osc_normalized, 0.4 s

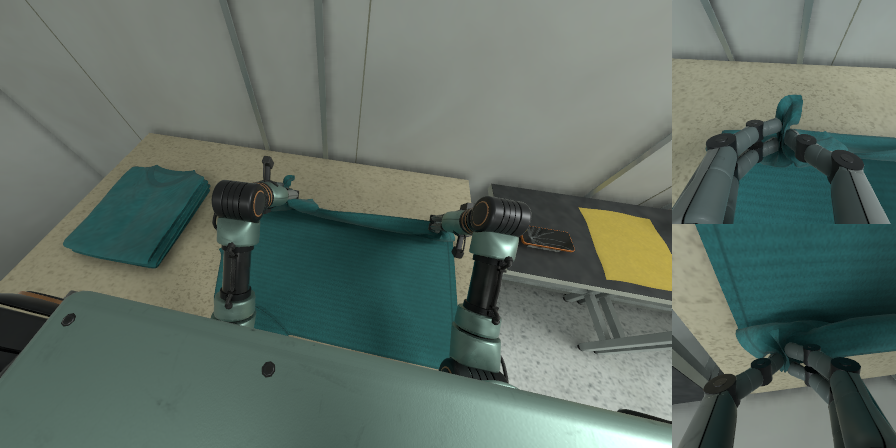R 526 -207 79, 45 10 -89, -2 99 10, 1, tips 0 -9 143, 12 9 145, -12 10 145. L 509 239 152, 72 3 -70, 1 -100 -3, 1, tips 0 8 142, 12 -11 145, -12 -11 145. Base. Head 12 57. Camera 121 14 648, 53 11 -84, 20 -98 0

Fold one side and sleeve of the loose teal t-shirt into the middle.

[-0.139, 0.001, -0.045, 0.041, -0.127, 0.000, 1.00, 0.000, 0.000, 0.000, 0.000, 0.000, 0.000, 0.000, 0.000, 0.000, -0.357, 0.002, -0.115, -0.040, -0.157, -0.022, 1.00, 0.000, 0.000, 0.000, 0.000, 0.000, 0.000, 0.000, 0.000, 0.000, 0.000, 0.000, 0.000, 0.000, 0.000]
